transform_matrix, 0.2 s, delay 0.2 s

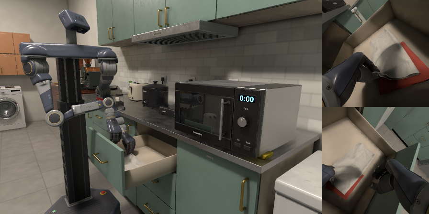R 266 156 818, -31 -3 -95, 94 10 -32, 16, tips 15 31 124, 21 62 125, 4 62 125, -13 63 122, -28 64 109. L 182 287 672, 9 1 -100, -99 -13 -9, 0, tips 12 -39 125, 19 -51 126, 4 -51 126, -13 -47 121, -27 -49 109. Camera 1411 -347 1271, -78 59 -19, 60 80 0
right matrix: -0.107 0.943 -0.314 0.266 0.994 0.103 -0.030 0.156 0.004 -0.315 -0.949 0.818; gripper: 0.016; thumb: 0.015 0.031 0.124; index: 0.021 0.062 0.125; middle: 0.004 0.062 0.125; ring: -0.013 0.063 0.122; little: -0.028 0.064 0.109
left matrix: 0.134 -0.987 0.088 0.182 -0.991 -0.134 0.012 0.287 0.000 -0.089 -0.996 0.672; gripper: 0.000; thumb: 0.012 -0.039 0.125; index: 0.019 -0.051 0.126; middle: 0.004 -0.051 0.126; ring: -0.013 -0.047 0.121; little: -0.027 -0.049 0.109

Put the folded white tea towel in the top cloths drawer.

right index: 0.021 0.063 0.125; little: -0.028 0.063 0.109
left matrix: 0.134 -0.987 0.088 0.182 -0.991 -0.134 0.012 0.286 0.000 -0.089 -0.996 0.671; thumb: 0.017 -0.064 0.116; index: 0.019 -0.037 0.121; middle: 0.005 -0.044 0.122; ring: -0.012 -0.047 0.122; little: -0.027 -0.048 0.109
